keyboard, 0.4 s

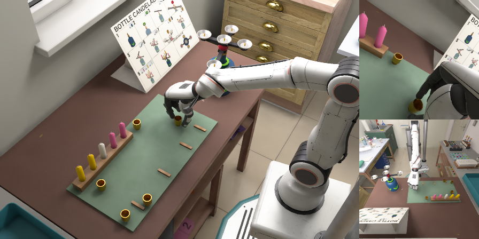R 5 1112 988, 0 100 0, -74 0 67, 22, tips 21 36 177, 22 96 178, 9 62 106, -14 57 94, -30 55 84. Camera 1934, 1 75 66, 100 -1 0

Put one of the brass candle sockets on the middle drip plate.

> x12 thumb 0 9 0 index 0 -9 0
